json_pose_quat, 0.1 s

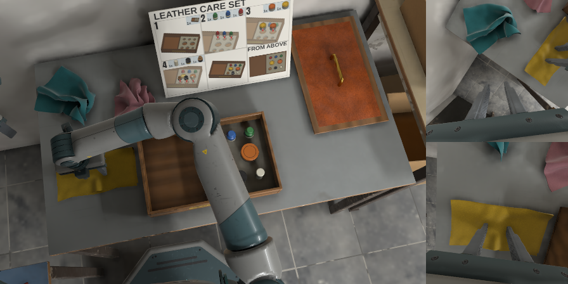R 487 178 14, 0 0 -100, 3 -100 0, 49. L 621 385 149, 0 0 -100, -71 -71 0, 38. Base. Camera 145 -124 1264, 29 -6 -95, -17 -99 1
{"right": {"position": [0.487, 0.178, 0.014], "rotation": [0.001, 1.000, 0.017, 0.000], "gripper": 0.049}, "left": {"position": [0.621, 0.385, 0.149], "rotation": [0.001, 0.924, -0.383, 0.001], "gripper": 0.038}, "base": [0.000, 0.000, 0.000]}

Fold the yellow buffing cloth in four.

{"right": {"position": [0.492, 0.177, 0.011]}, "left": {"position": [0.621, 0.385, 0.148]}}
